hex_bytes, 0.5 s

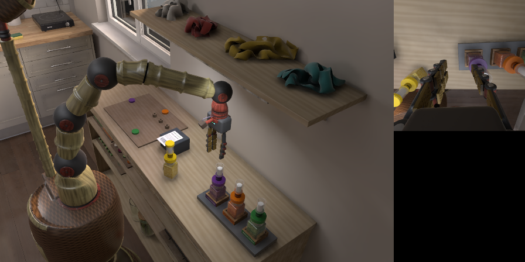R 103 872 1030, 0 100 0, 61 0 -80, 52. Base. Camera 1112, 1 60 80, 100 -2 0

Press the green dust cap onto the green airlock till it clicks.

8B033D93D80980380190D800800800
